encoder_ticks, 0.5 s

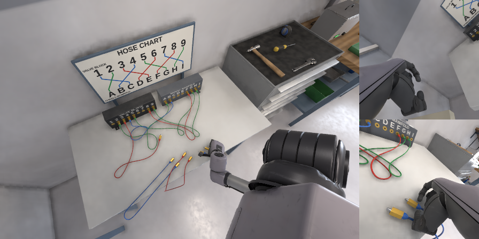R joints -38 2 98 -43 -56 109, 176 -378 -1, 12 1 -99, 14 -99 0, 12, tips 16 27 108, 23 65 109, 5 43 74, -11 40 66, -27 37 59. L joints -25 15 140 0 -50 0, 406 311 296, 48 15 -86, -87 21 -45, 12, tips 16 -28 108, 23 -66 109, 5 -43 74, -11 -40 66, -27 -38 59. Torso joints 601. Base. Head -58 62. Camera 194 -55 896, 25 -40 -88, -85 -52 0
1611,2072,3163,1562,1406,3292,12,16,27,108,23,65,109,5,43,74,-11,40,66,-27,37,59,1763,2223,3641,2050,1482,2050,12,16,-28,108,23,-66,109,5,-43,74,-11,-40,66,-27,-38,59,601,0,0,2048,1384,2754

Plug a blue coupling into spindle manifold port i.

1619,2070,3152,1559,1408,3294,12,16,27,109,22,66,109,5,43,74,-11,40,66,-27,37,60,1762,2224,3641,2050,1482,2051,12,16,-28,108,23,-66,109,5,-43,74,-11,-40,66,-27,-38,59,601,0,0,2048,1385,2754
